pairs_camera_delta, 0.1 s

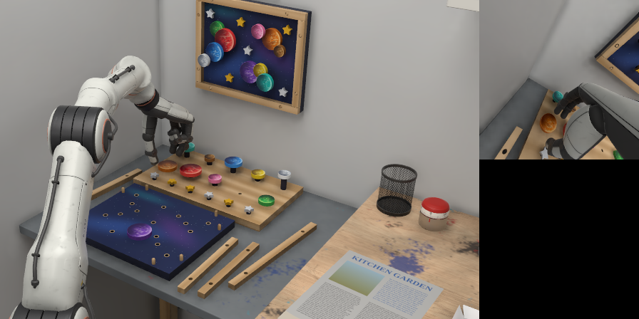R -202 -17 1786, -3 89 45, 64 -33 69, 59, tips 21 26 176, 33 106 178, 9 107 178, -14 57 94, -30 55 85. Base. Camera 886, 3 -89 -46

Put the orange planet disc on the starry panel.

position x=+0 y=+1 z=+4 grip=+1 thumb thumb_x=+0 thumb_y=+0 thumb_z=+0 index index_x=+0 index_y=-1 index_z=+0 middle middle_x=+0 middle_y=-1 middle_z=+0 ring ring_x=+0 ring_y=+0 ring_z=+0 little little_x=+0 little_y=+0 little_z=+0 | base forward=+0 left=+0 turn_left=+0.0
